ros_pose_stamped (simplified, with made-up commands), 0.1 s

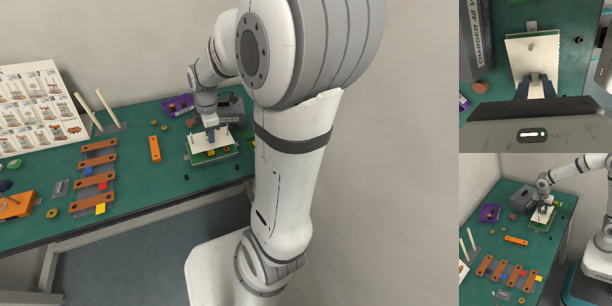R 466 30 82, 0 0 -100, -100 0 0, 27. Camera -4 124 554, 60 -22 -77, -34 -94 0
pose: {position: {x: 0.4665, y: 0.0296, z: 0.0816}, orientation: {x: 0.707, y: -0.707, z: 0.002, w: 0.001}}
gripper: {position: 0.0267}

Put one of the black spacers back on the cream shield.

pose: {position: {x: 0.4645, y: 0.0283, z: 0.1027}, orientation: {x: 0.707, y: -0.707, z: 0.005, w: -0.001}}
